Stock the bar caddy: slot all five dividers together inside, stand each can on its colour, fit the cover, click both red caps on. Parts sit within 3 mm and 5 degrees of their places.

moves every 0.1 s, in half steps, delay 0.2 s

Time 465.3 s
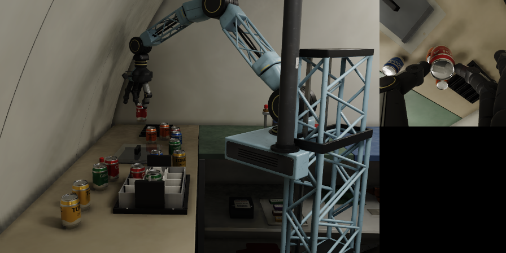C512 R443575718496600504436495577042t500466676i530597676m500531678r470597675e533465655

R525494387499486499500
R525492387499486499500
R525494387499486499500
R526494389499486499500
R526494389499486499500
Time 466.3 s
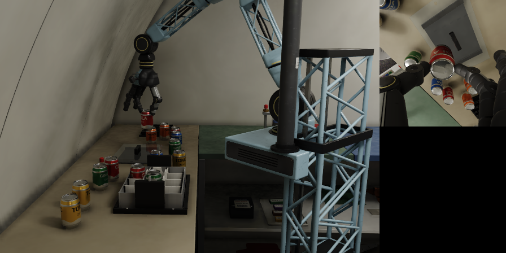C512 R455573661497600503420496560042t500466676i530596676m500531678r470595676e550444627

R526494389500486500500
R525494387499486499500
R525494390499486499500
R524494389499486499500
R525494387499486499500
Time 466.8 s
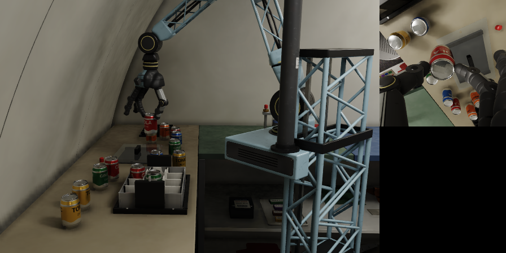C512 R462572633497600503413496549042t500466676i530596676m500531678r470595676e559439615

R525494387497486500500
R525494390497486500500
R525494387500486500500
R525500390500486500500
R523506394499486499500
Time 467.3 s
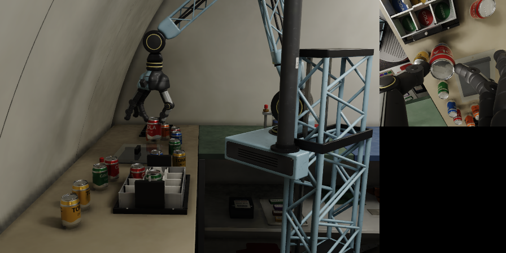C512 R468571605496600502408496538042t500466676i530596676m500531678r470595676e566436606

R520526414499490499500
R513556444499494499500
R505570473497496500500
R502560493
R501536499
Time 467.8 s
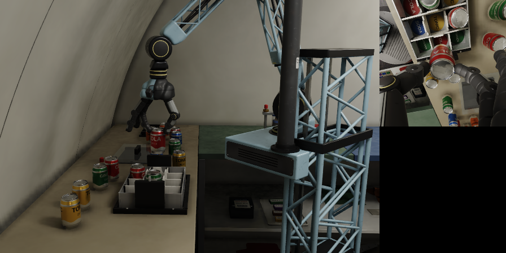C512 R473578583497600502405496530042t500466676i530596676m500531678r470595676e565436602

hold
hold
hold
hold
R499512501
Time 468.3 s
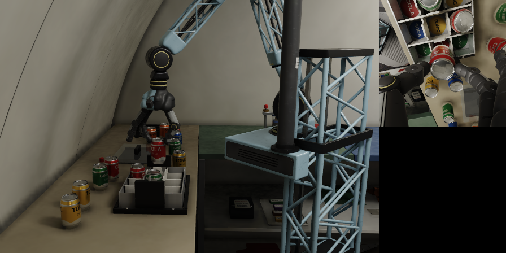C512 R473585583497600501404497529042t500466676i530596676m500531678r470595676e559438603

R497530503
R497554503
R497570500
R500572500
R500564500
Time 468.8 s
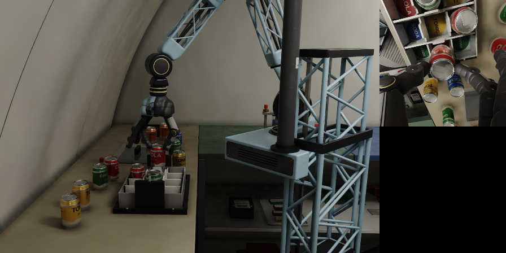C512 R473592583497600501404497529042t500466676i530596676m500531678r470595676e554439604

R501544499
R501528499t500507498i500499500m500489497
Rt500502499m500496499
R501502501t500499500i500501500m500501500
Ri500501500
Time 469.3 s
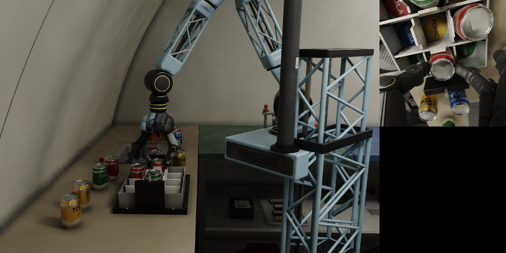C512 R472605583497600501404497529042t500466675i530595676m500531678r470595676e543444605

Rt500499500
Rt500499500m500501500
Rt500497500m500503500
Rt500496500m500503500
R500490500
R500474500t500499500i500512494r500512494
R501456507500502500500t500498500i500517490m500503500r500520489
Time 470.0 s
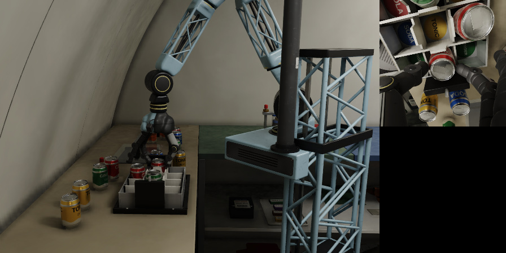C512 R473605583497600501404497529050t500462675i530596676m500535678r470595676e543444605

R505444520500504500500i500514491r500520488
R509450547500508500500i500510493r500516489
R514472581500516500500i500511491r500511491
R519494606501520499500i500510492
R519504618501522499500i500505496r500503497
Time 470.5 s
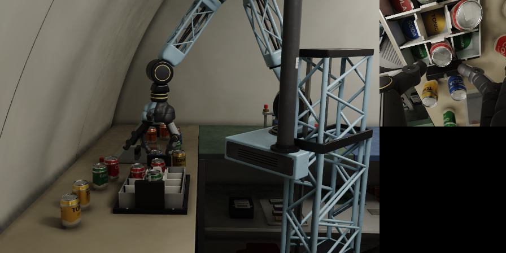C512 R473595587496600501405496532055t500460675i530614666m500538678r470617663e552440605

R520504616500522500500i500505496
R522502618500524500500i500503497r500503497
R522502618500524500500i500502498r500503497
R519502618501524499500i500503497
R519502618501522499500r500503497
